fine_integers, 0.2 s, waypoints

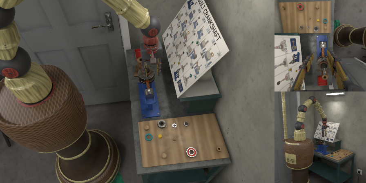R 574 -109 307, 0 -1 -100, -96 29 0, 51. Base. Camera 302 -709 1096, 17 55 -82, 92 -39 -7
57396,-10856,30734,18744,-25136,73,5136,0,0,0

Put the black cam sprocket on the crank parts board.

57614,-5126,30583,18815,-25131,-97,5136,77,1,1
